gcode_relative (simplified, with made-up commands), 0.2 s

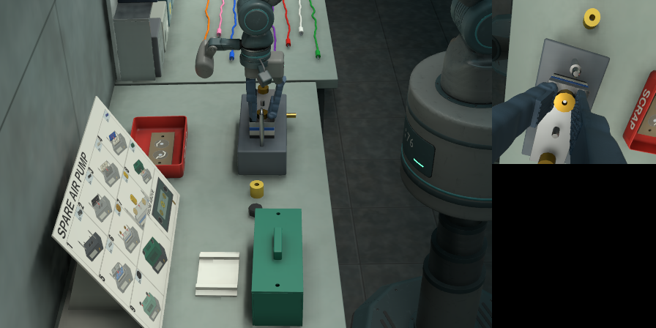R 508 -113 131, 0 1 -100, 94 -34 0, 23. Camera 965 1348 1146, -22 -77 -60, -95 30 -2

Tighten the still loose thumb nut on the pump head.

G91 G1 X-2.1 Y-3.4 Z0.4 A-0.1 B-0.1 C-19.2 S0.0
